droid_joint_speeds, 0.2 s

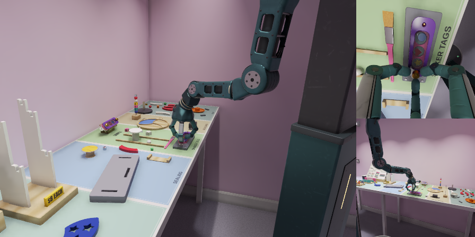R joints -4 -2 83 8 -42 167, 427 34 28, 0 -1 -100, -97 -23 0, 24, tips 0 -20 136, 18 10 136, -17 10 136. Torso joints 839. Base. Camera -318 661 428, 74 -60 -30, -62 -78 3

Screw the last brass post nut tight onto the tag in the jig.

[-0.01, -0.03, 0.12, -0.02, -0.09, 0.03, 0.84, 0.000, 0.000, 0.000, 0.000, 0.000, 0.000, 0.000, 0.000, 0.000, 0.000, 0.000, 0.000, 0.00]
